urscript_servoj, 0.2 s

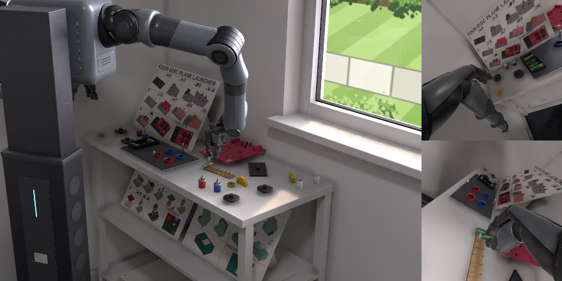R joints -6 87 -53 97 -14 21 60, 359 -380 66, 2 4 -100, 65 76 4, 0, tips 16 35 123, 24 58 124, 6 44 65, -13 41 57. L joints -16 31 -23 136 13 -72 15, 419 179 194, 0 0 -100, -94 34 0, 96, tips 17 13 122, 29 -106 123, 6 -107 125, -18 -107 121. Torso joints 771. Base. Camera -1542 -1036 849, 89 31 -34, 33 -94 0
servoj([-0.1097, 1.5178, -0.9228, 1.7016, -0.2360, 0.3616, 1.0400]) # right
rq_move(255) # right
set_thumb([0.016, 0.035, 0.123]) # right
set_index([0.024, 0.058, 0.124]) # right
set_middle([0.006, 0.044, 0.065]) # right
set_ring([-0.013, 0.041, 0.057]) # right
servoj([-0.2711, 0.5413, -0.3999, 2.3817, 0.2337, -1.2521, 0.2638]) # left
rq_move(0) # left
set_thumb([0.017, 0.013, 0.122]) # left
set_index([0.029, -0.106, 0.123]) # left
set_middle([0.006, -0.107, 0.125]) # left
set_ring([-0.018, -0.107, 0.121]) # left
set_torso([0.771])
set_base([0.000, 0.000, 0.0000])

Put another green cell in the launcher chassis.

servoj([0.1183, 1.5606, -1.0857, 1.7581, -0.4221, 0.4089, 1.1804]) # right
set_thumb([0.019, 0.045, 0.120]) # right
set_index([0.024, 0.049, 0.121]) # right
set_middle([0.006, 0.045, 0.063]) # right
servoj([-0.2677, 0.5405, -0.4003, 2.3785, 0.2348, -1.2529, 0.2640]) # left
set_base([0.000, 0.000, -0.0001])
